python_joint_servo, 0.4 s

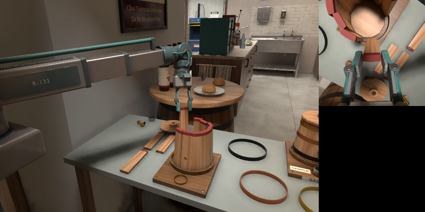R joints 33 94 126 126 -16 -101 111, 585 -429 219, -26 -16 -95, -55 83 1, 35. Torso joints 702. Base. Camera -225 -718 557, 84 42 -36, 44 -90 -2
arm.servo_j([0.584, 1.632, 0.126, 0.126, -0.284, -1.755, 1.935])
arm.gripper.move(0.035)
torso.move(0.702)
base.move(0.000, 0.000, 0.000)

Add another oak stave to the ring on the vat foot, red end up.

arm.servo_j([0.585, 1.630, 0.131, 0.131, -0.279, -1.759, 1.997])
arm.gripper.move(0.026)
